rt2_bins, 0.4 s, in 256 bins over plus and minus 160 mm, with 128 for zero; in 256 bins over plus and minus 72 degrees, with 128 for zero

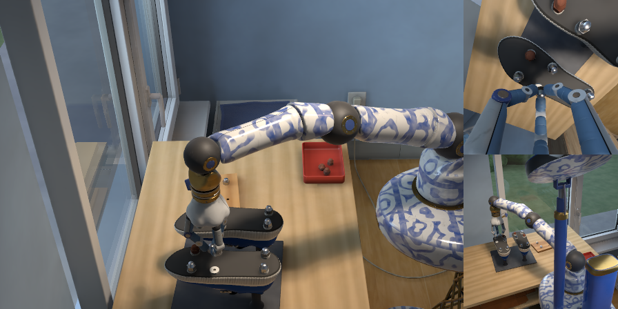R 629 283 214, 0 0 -100, -100 1 0, 12, tips 0 -14 145, 12 7 146, -13 7 146. Base. Camera 473 1354 1278, 7 -80 -60, -100 -5 -6

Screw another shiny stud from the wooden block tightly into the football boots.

0 126 140 125 129 127 139 255 128 128 128 128 128 128 128 128 128 128 128 128
